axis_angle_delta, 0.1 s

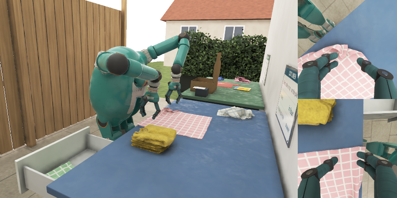R 289 -168 895, -12 0 -99, -99 1 12, 46, tips 0 -32 145, 12 31 147, -12 31 147. L 314 166 903, -3 1 -100, 64 77 -1, 46, tips 0 32 146, 12 -31 147, -12 -30 147. Base. Camera 780 -1163 1290, -43 86 -26, 89 46 4

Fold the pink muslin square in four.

right position: 2.3 0.4 0.0; rotation: -0.02 -0.94 0.34 1.3; gripper: 4.6; thumb: 0.0 0.0 0.0; index: 0.0 0.0 0.0; middle: 0.0 0.0 0.0
left position: 1.6 0.7 -0.1; rotation: 0.00 -0.07 -1.00 8.0; gripper: 4.6; thumb: 0.0 0.0 0.0; index: 0.0 0.0 0.0; middle: 0.0 0.0 0.0
base: 0.0 0.0 0.0
